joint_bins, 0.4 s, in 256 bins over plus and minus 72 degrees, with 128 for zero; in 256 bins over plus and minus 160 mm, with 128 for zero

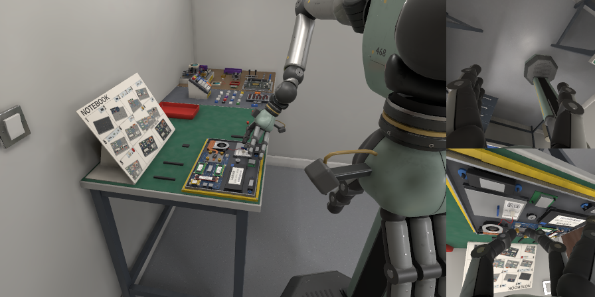R joints 51 89 -117 131 14 -40 -11, 359 -364 77, 58 1 -82, -3 100 -1, 13, tips 0 -16 145, 23 102 129, 0 15 147, -23 101 131. L joints 150 65 -139 128 -84 22 -126, 396 361 359, 0 0 -100, 1 -100 0, 126, tips 0 76 145, 23 -74 147, 0 -74 147, -23 -74 147. Torso joints 890. Base. Camera 592 545 620, -13 -84 -52, -99 15 0

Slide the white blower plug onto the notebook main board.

118 117 123 126 163 113 123 26 128 128 128 128 128 128 128 128 128 128 128 128 128 128 128 128 128 128 128 255 128 128 128 128 128 128 128 128 128 128 128 128 128 128 128 128
